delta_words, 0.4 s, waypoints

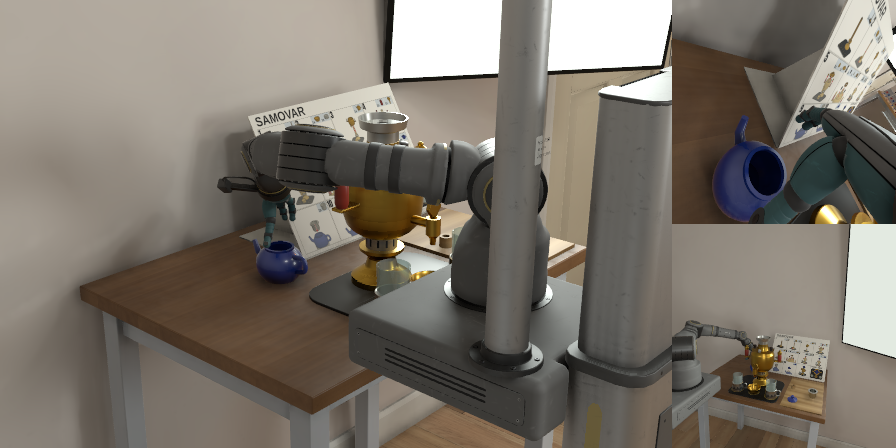R -112 645 1686, 0 100 1, 22 -1 98, 81, tips 13 -31 90, 18 110 91, 3 111 91. Base. Camera 730, 0 35 94, 100 1 0

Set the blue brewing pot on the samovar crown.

R down 23t500506505i500490507m500490508 B500500500
